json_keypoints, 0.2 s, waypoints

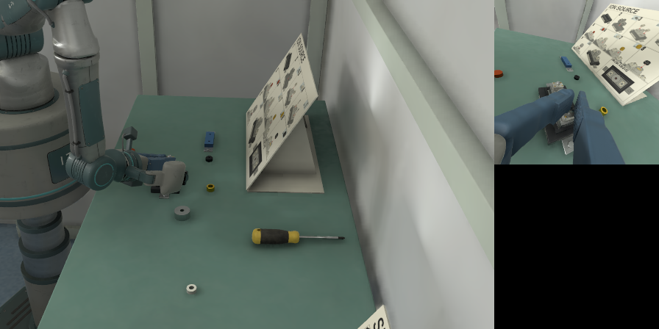R 414 54 889, 15 90 -41, 99 -14 5, 6. Camera 1051 -894 1601, -35 77 -53, 90 43 3
{"arm": {"points": [395.6, -53.8, 937.9, 400.7, 56.1, 888.1, 426.8, 52.3, 889.5]}}

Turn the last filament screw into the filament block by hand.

{"arm": {"points": [396.0, -53.6, 935.3, 404.2, 55.8, 885.7, 424.0, 52.9, 886.7]}}
